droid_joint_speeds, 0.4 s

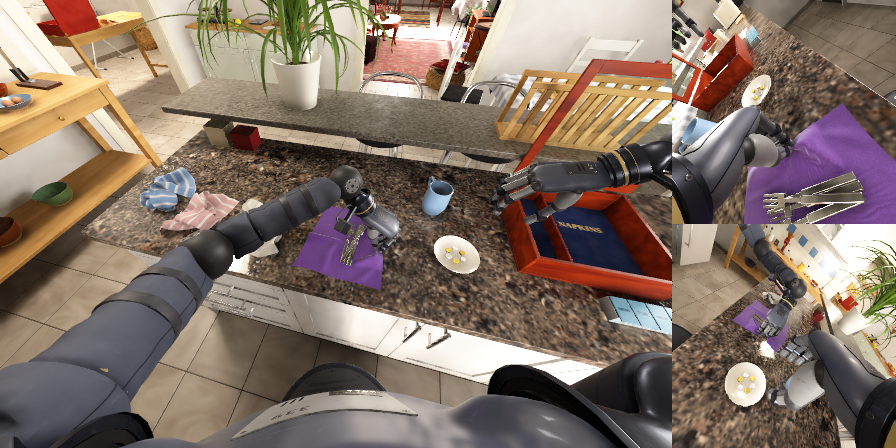R joints 77 98 -75 103 137 -72 -70, 393 -407 193, 7 19 -98, 35 91 20, 55, tips 15 11 124, 21 82 125, 4 82 125, -13 82 122, -28 84 109. L joints 60 1 -71 75 83 -72 -46, 445 -158 22, 0 0 -100, 36 93 0, 0, tips 14 -42 124, 21 -52 126, 3 -50 127, -13 -47 121, -28 -49 109. Torso joints 750. Base. Head -6 52. Camera 125 -8 545, 62 -6 -78, -10 -100 0

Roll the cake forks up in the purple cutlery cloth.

[0.00, 0.00, 0.00, 0.00, 0.00, 0.00, 0.00, 0.42, 0.000, 0.000, 0.000, 0.000, 0.000, 0.000, 0.000, 0.000, 0.000, 0.000, 0.000, 0.000, 0.000, 0.000, 0.000, -0.01, -0.01, -0.01, 0.00, -0.03, 0.02, 0.00, 1.00, 0.000, 0.000, 0.000, 0.000, 0.000, 0.000, 0.000, 0.000, 0.000, 0.000, 0.000, 0.000, 0.000, 0.000, 0.000, 0.000, 0.000, 0.000, 0.000, 0.00, 0.00]
